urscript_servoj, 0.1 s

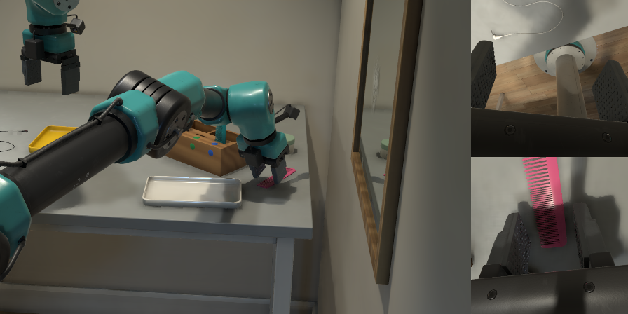R joints -10 86 30 -33 47 26, 928 -89 28, 40 -2 -92, -2 -100 1, 43. L joints -7 35 99 -26 51 24, 642 255 227, 0 0 -100, 0 -100 0, 94. Camera -409 -876 693, 77 51 -38, 56 -83 3
servoj([-0.1819, 1.5079, 0.5277, -0.5729, 0.8220, 0.4611]) # right
rq_move(137) # right
servoj([-0.1145, 0.6114, 1.7279, -0.4511, 0.8946, 0.4153]) # left
rq_move(0) # left

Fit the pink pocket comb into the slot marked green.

servoj([-0.1785, 1.5323, 0.4961, -0.5713, 0.8242, 0.4546]) # right
